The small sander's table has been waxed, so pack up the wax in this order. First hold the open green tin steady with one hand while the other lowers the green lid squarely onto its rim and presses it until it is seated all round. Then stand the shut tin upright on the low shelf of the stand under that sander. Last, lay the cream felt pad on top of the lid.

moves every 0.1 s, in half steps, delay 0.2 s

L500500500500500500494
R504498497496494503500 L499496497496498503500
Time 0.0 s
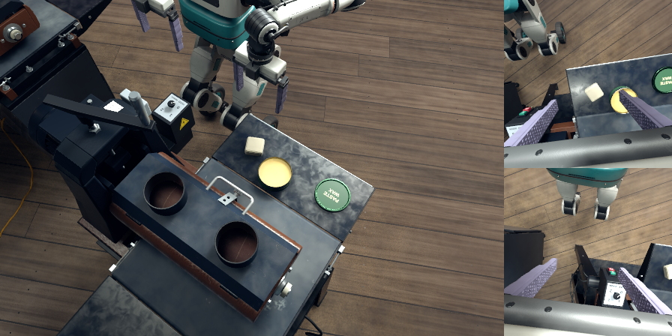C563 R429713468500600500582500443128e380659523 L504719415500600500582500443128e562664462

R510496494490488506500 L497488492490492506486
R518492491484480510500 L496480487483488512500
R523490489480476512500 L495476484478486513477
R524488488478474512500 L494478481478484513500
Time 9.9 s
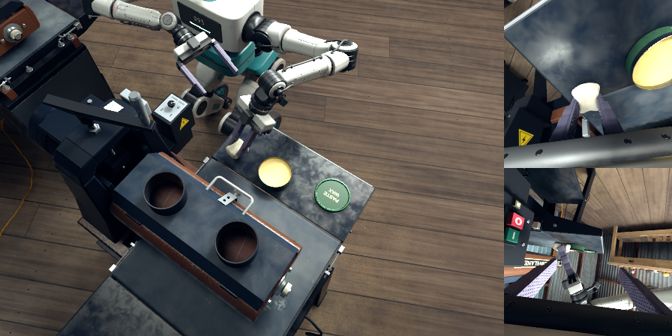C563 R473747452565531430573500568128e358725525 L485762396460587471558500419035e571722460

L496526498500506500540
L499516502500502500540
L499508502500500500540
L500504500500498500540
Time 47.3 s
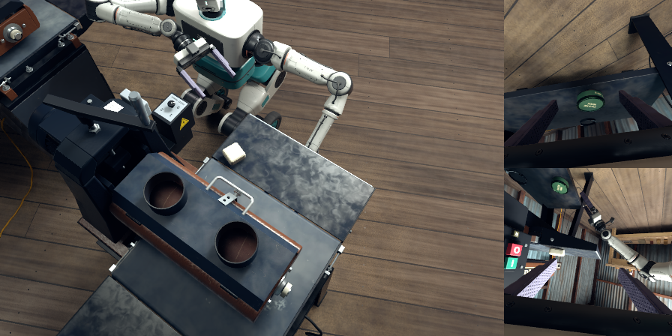C563 R470759458565531431573500569128e356738532 L525856378463578450580500440128e580761467

L550432561503522499500
L546426559503528499485
L543422557502532501500
L540418554500536504492
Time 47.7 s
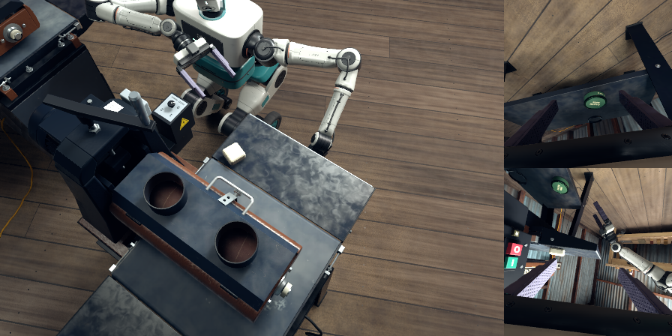C563 R470758458565531431573500569128e356738532 L537842393459580456573499431121e586752485

L539416551497538505500
L537414550497536505493
L535410551496536507500
L530408551496536507493
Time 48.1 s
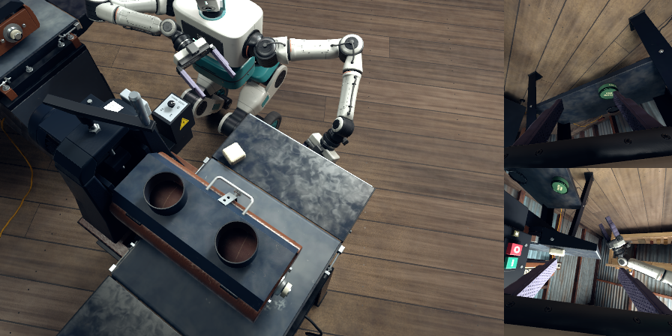C563 R470758458565531431573500569128e356738532 L546825405448579467553500415105e589754500

L527406549499534506500
L521404547499530506493
L514402543500526504500
L503398538501522503500e496478491
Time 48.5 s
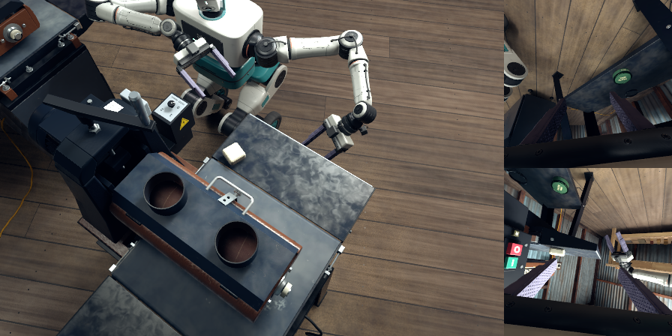C563 R470758458565531431573500569128e356738532 L553805417438576481529500404091e590754505

L490398529500514500500e494470495
L476400521501508498500e493470492
L460406509501500498500e492468489
L445414497501494498500e490466488
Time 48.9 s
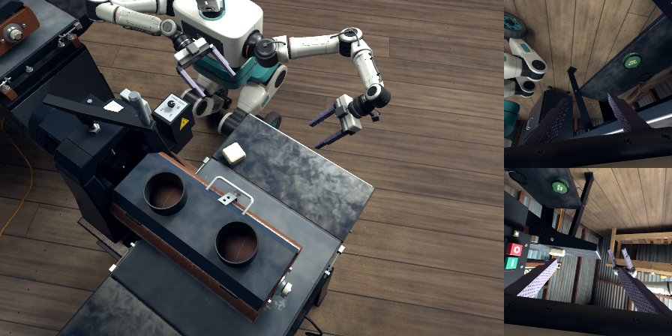C563 R470758458565531431573500569128e356738532 L554783425435575490514500401084e589750504

L431426485501490498500
L420440473501486498500
L413452465500486500500
L408464460498486504500e492492458
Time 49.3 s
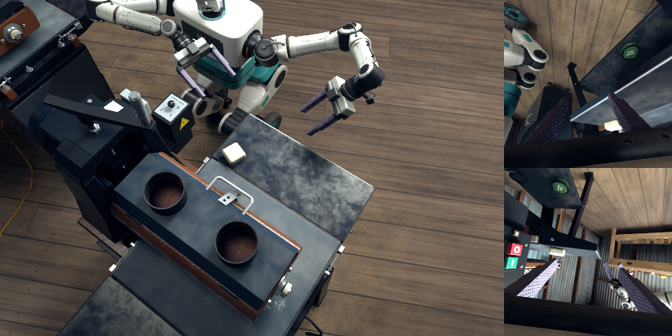C563 R470758458565531431573500569128e356738532 L543764426438577489518500402084e587742502

L406476455497486505500e492498453
L406482450496486507500e487488455
L405488449498486508500e484484456
L407494449498488508500e481482454
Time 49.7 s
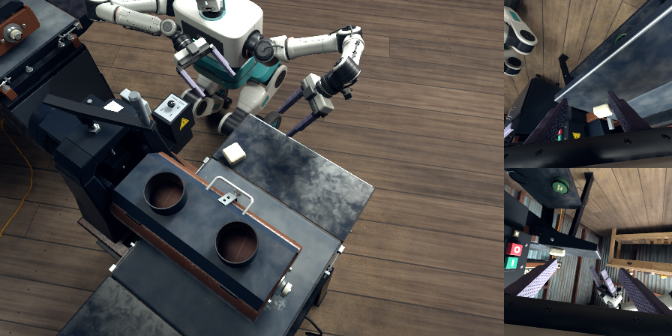C563 R470758458565531431573500568128e356738532 L523756417439577482528500404084e584738493

L408500447495488509500e477480457
L410504448495490509500e474480458
L422506454496492507500
L437510461497492505500
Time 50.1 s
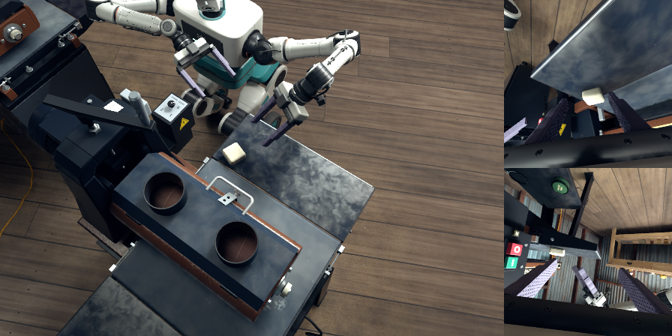C563 R470758458565531431573500568128e356738532 L502754406438574475537500407084e579733483

L454510472496496504500
L470510480496498503500
L485506490
hold
